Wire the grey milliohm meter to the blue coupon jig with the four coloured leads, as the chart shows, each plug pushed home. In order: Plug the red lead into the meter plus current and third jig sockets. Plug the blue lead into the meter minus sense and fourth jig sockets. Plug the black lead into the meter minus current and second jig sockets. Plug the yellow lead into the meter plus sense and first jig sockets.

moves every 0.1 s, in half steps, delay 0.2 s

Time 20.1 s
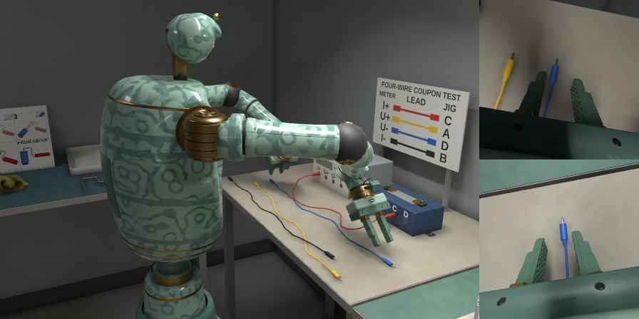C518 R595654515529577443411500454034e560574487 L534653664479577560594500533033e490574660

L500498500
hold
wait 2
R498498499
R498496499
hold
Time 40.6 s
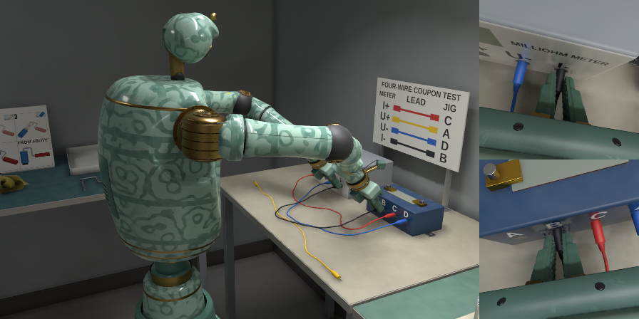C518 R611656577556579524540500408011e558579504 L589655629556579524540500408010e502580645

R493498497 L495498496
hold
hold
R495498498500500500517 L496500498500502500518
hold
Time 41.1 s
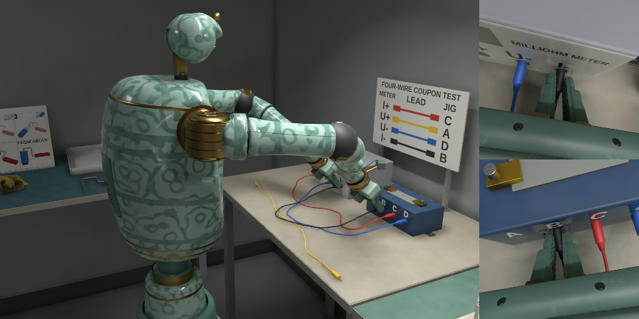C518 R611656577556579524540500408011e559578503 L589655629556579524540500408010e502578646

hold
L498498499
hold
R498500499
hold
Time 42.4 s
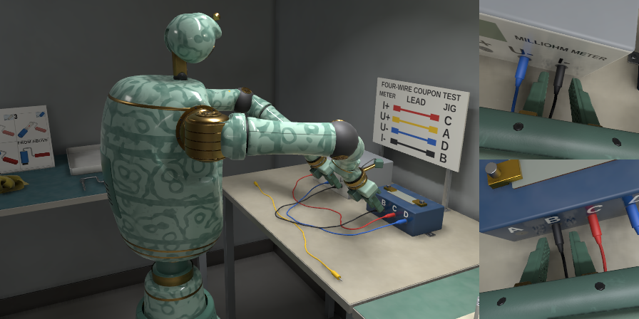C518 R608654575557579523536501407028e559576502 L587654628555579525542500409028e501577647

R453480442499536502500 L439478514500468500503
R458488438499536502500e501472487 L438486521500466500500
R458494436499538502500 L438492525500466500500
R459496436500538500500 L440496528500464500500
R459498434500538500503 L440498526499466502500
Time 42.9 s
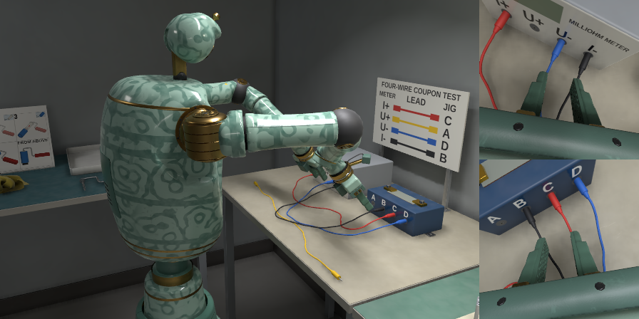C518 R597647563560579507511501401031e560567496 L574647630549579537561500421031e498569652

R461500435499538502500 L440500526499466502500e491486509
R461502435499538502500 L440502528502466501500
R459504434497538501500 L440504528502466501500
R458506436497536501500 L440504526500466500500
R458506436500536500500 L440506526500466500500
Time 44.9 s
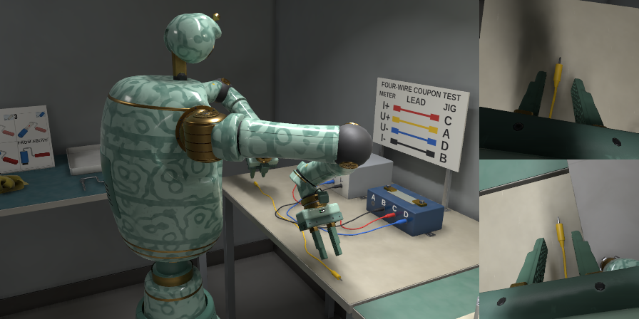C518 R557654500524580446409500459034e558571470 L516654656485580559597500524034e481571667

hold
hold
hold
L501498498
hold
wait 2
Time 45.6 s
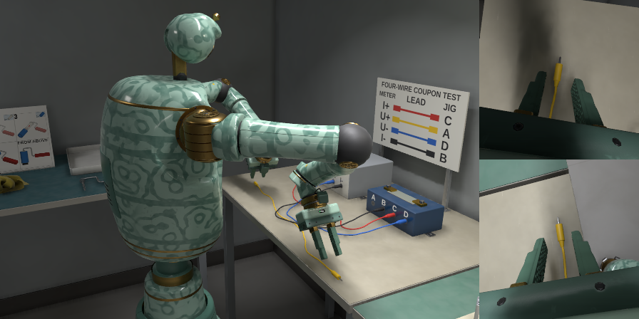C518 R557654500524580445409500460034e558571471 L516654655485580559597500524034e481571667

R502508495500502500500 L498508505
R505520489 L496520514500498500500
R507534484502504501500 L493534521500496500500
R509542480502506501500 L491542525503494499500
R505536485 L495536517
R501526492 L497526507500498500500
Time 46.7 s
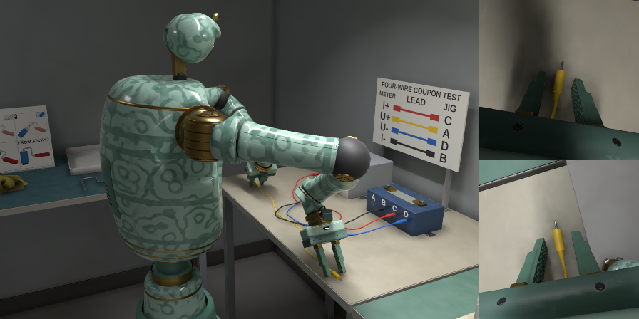C518 R559664495522580444407500463033e557578469 L514664661483579559596500528034e480578667

R500506500
L504506502
hold
L504506502500502500500
hold
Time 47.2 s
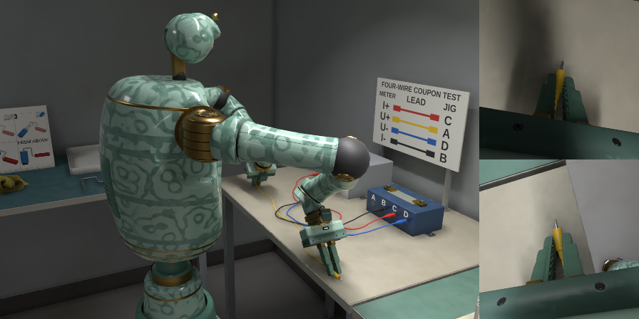C518 R559664496522580444407500463010e557578469 L514664660483579559596500528010e480578667

hold
R504498506502494501500 L506500501498506499500
R508486517502488501500 L509492500498510499500
R513466534500478500500 L514474498500518500500
R516454549500470500500 L518460495500526500500
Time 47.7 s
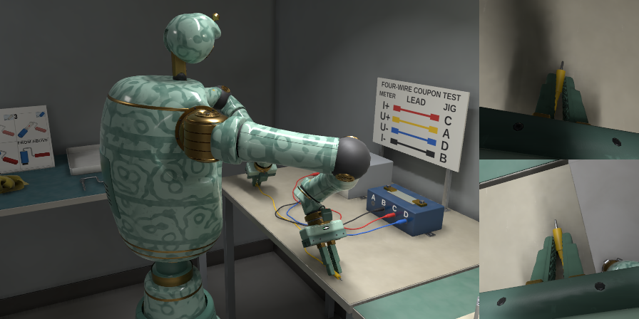C518 R559664496523580444408500461010e557578469 L515664660484579559597500526010e480578667

R522458560500464500500 L524460491500532500500
R525468568500462500500 L533466490500534500500e505466498
R527480573500462500500 L540474489500534500500
R528486576501462498500 L543480486500534500500
R529488578501462498500 L546484485500536500500
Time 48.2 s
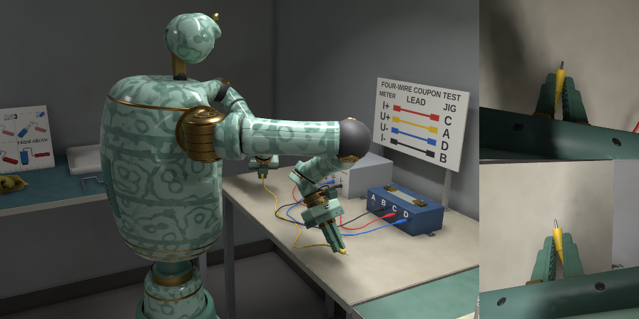C518 R565654512539580455425499434010e560570478 L522655658501579561600500498010e480571668

R528490580500462500500 L549488484500536500500
R528494580500462500500 L550492485500534500500
R530496581503462499500 L553494484501534498500
R529496583503462499500 L554496482501536498500
R527498582500460500500 L554498482500536500500
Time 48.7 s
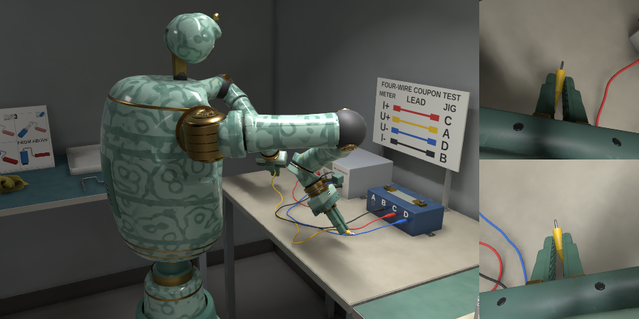C518 R573652533553580471452499412010e560567491 L535652655520579558594500466010e483567666

R527498582500460500500 L554498482498534499500
R529500583502462501500e496502533 L554500482498534499500
R530500581503462499500 L553502484500536500500
R531500579501462498500 L553502484500536500500
R531500579500462500500 L552502486501534498500e507502494
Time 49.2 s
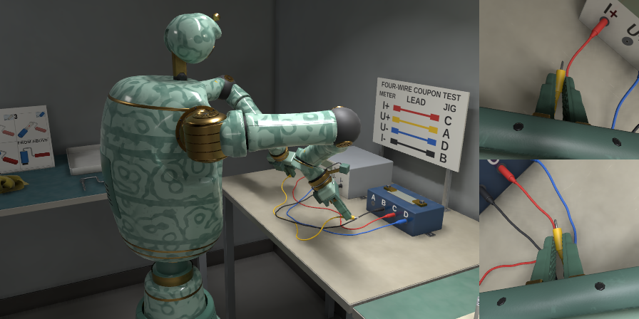C518 R580652554559580490483500401010e560568500 L549651650537579549580500440010e485568665

R531502577500462500500 L552504490499534497500
R533506574503460499500 L551506494498534499500
R538510567503462499500 L548510500500534500500
R544514554502466501500 L546512505500530500500
R545516537500472500500 L541512512500524500500
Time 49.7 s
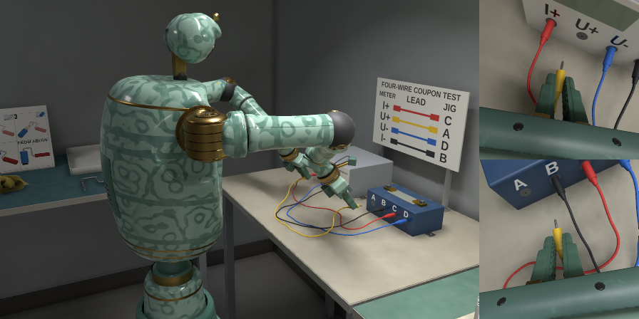C518 R590653577559580514523500403010e558572507 L565653647552579533553500415010e486570663

R532510521500482500500 L526508510500514500500
R516504507 L511502505
L502498501
R501500498 L500498500
hold
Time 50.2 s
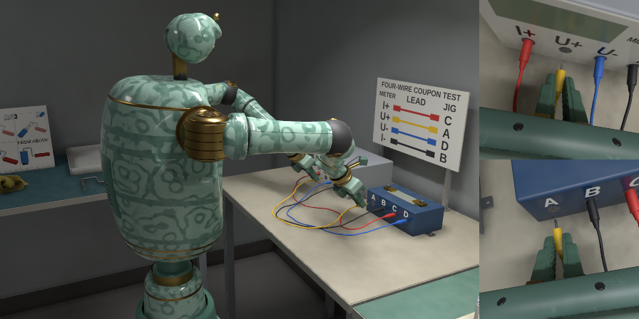C518 R599656585555580524540500408010e557577509 L573655649556579525540500408010e487573662

hold
R502498501 L502500501
R505498502501500498500 L505500502498502499500
R511500505 L511500505
R513500506 L515500506
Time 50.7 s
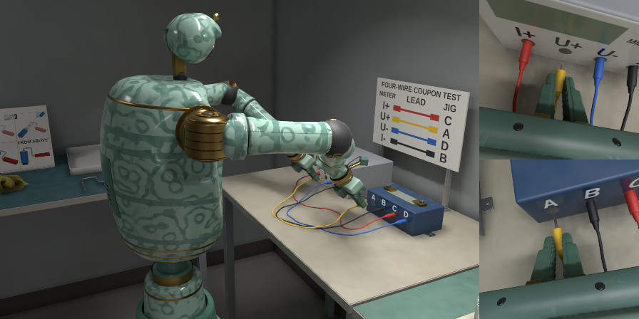C518 R599656585555580524540500408010e557577509 L573655649556579525540500408010e487573662

R513500506 L515498506
R512498503 L513498506501500498500
R507498503 L509498504
R505498502 L505500502
hold
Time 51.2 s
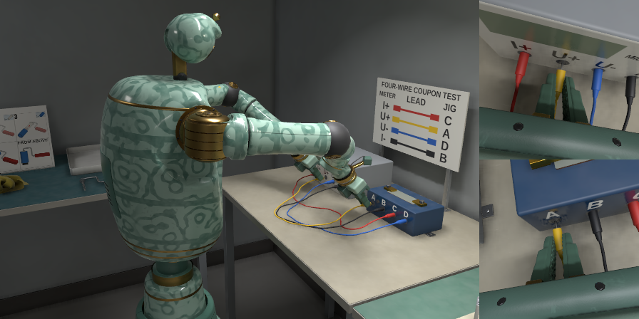C518 R603656587555580524540500408010e557579511 L577655651557579524539499408010e489574661

hold
R504498502 L505500502
R507498503501500498500 L509500504e507498494
R515498506502502496500 L515500506501500498500e510498491
R521498507 L518500508
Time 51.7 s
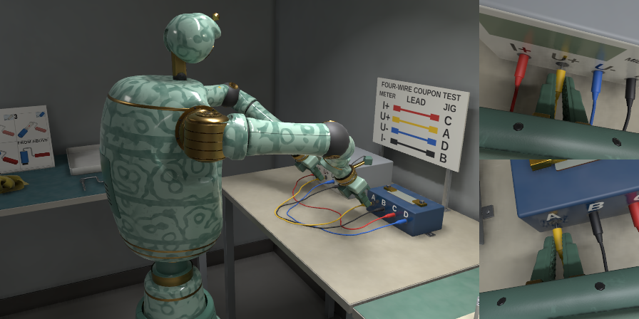C518 R603656587555580524540500408010e556579512 L578655651557578524539499408010e489574661

R525500509502500496500 L526498511502500496500
R528500510502498495500 L529500513
R528500510 L526500511502500495500
R525498509 L527500512
hold
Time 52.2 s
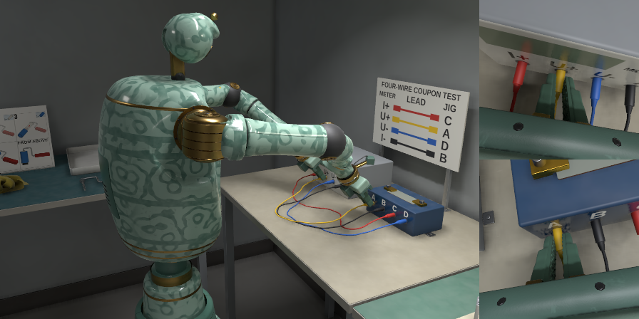C518 R605656588556579524540500408010e555581514 L580655652557579524540500408010e491574659

R525498509502500495500 L526500511
R516498507 L518500508
R510498502 L511500505
R501498498501500498500 L504500502501500498500
R495498496499500502500 L496500498499500502500
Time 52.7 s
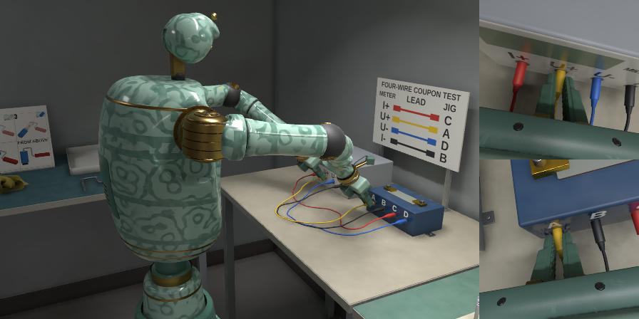C518 R605656588556579524539500408010e555581514 L580655652557578524540500408010e491575659

R493498495 L496500498
L496500498
hold
hold
R495498498499502502518 L496500498499500502518
hold
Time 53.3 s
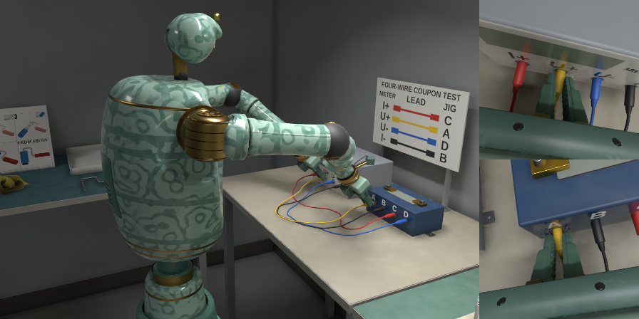C518 R605656588556579525540501408010e556580512 L580655652557578524540499408010e490574660

hold
L498498499
hold
hold
hold
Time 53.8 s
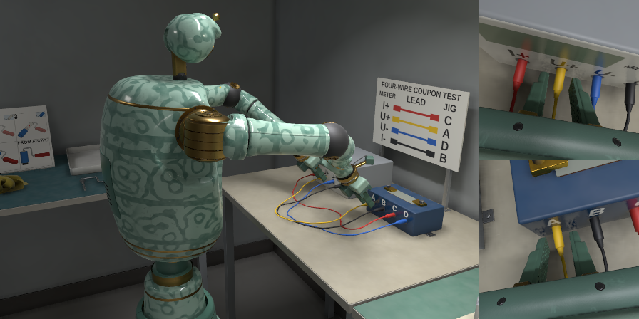C518 R605656588556580524539501408028e556580512 L579656652557579524540499408028e490574660

R491486496 L491484496
R481468489498500499507 L481468494500500500507
R468444479e511442470 L462446492
R456428465500498500523 L445428491503502499518
R451424452 L432424496e445440535
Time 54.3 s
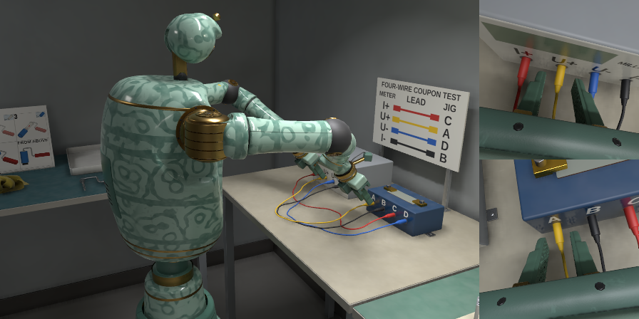C518 R602652586556580524539500408035e557577511 L576651651557579524540499408035e488572662

R454432445500500500507 L429432503500500500507
R466450454 L443450505
R478470471 L463470505
R491486485 L483486503
R498496495
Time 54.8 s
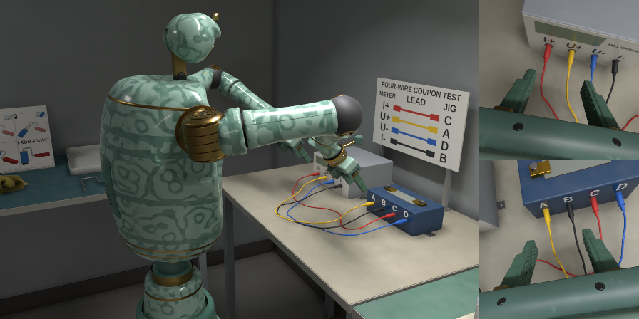C518 R591635574556579525540500408060e559560497 L560634651558578524539500408060e474559670

hold
hold
hold
hold
hold
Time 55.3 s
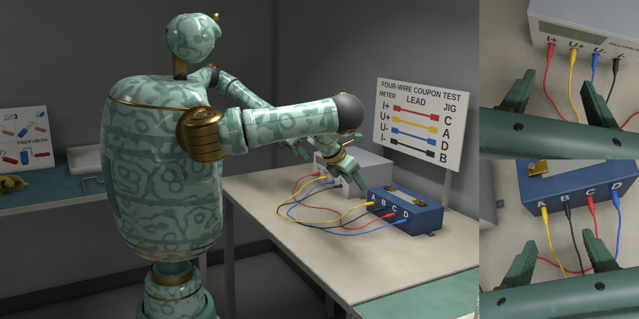C518 R590634573556579524540500408060e559559495 L559633651557578524539500408060e472558671

hold
hold
hold
hold
hold
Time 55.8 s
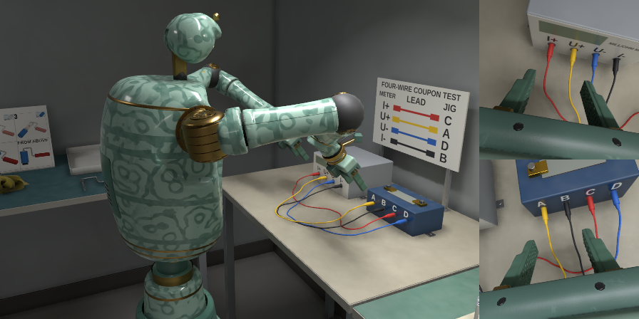C518 R590634573556579524540500408060e559559495 L559633651557578524539500408060e472558671

done
